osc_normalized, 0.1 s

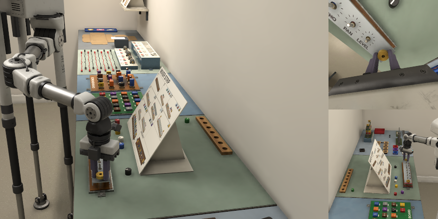R 798 -302 52, 0 0 -100, 96 27 0, 27. Base. Camera 1445 -987 670, -48 79 -39, 84 54 4

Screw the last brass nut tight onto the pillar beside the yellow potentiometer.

[0.000, 0.000, 0.000, 0.000, 0.001, -0.337, 0.56, 0.000, 0.000, 0.000]
